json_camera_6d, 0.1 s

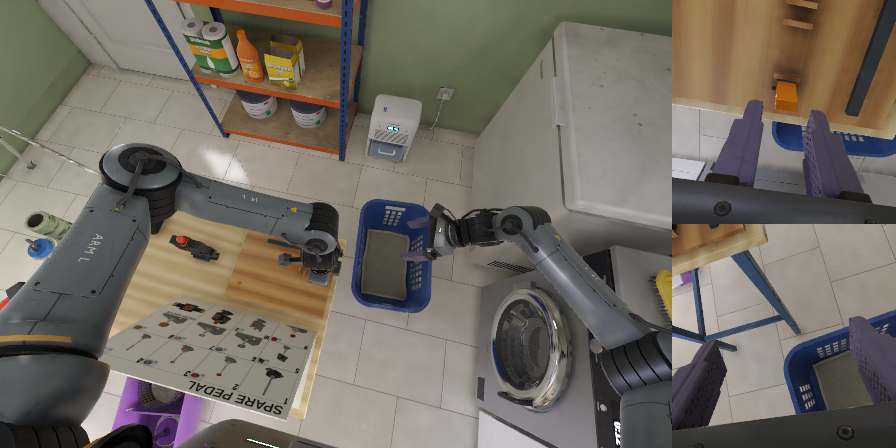R 210 46 787, -64 16 75, 30 -84 44, 94. L -34 136 773, 0 36 93, 23 -91 35, 33. Base. Camera 844, 0 -36 -93
{"right": {"position": [0.210, 0.046, 0.787], "rotation": [-0.705, -0.512, -0.491, 0.305, -0.844, 0.442], "gripper": 0.094}, "left": {"position": [-0.034, 0.136, 0.773], "rotation": [-0.972, -0.219, 0.084, 0.235, -0.905, 0.354], "gripper": 0.033}, "base": [0.000, 0.000, 0.000]}

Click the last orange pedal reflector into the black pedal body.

{"right": {"position": [0.210, 0.047, 0.787], "rotation": [-0.705, -0.512, -0.491, 0.305, -0.843, 0.443], "gripper": 0.094}, "left": {"position": [-0.034, 0.143, 0.789], "rotation": [-0.972, -0.220, 0.085, 0.235, -0.905, 0.354], "gripper": 0.033}, "base": [0.000, 0.000, 0.000]}
